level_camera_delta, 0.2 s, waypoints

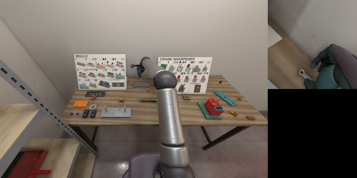R 51 589 776, 0 100 0, -21 0 98, 16, tips 15 25 124, 15 68 125, 7 43 74, -10 40 66, -21 39 60. Base. Head 0 45. Camera 1417, 0 71 71, 100 0 0

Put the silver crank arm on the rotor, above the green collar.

R492523503501501500501t500499500i500500500m500500500r500501500l500500500 B500500500
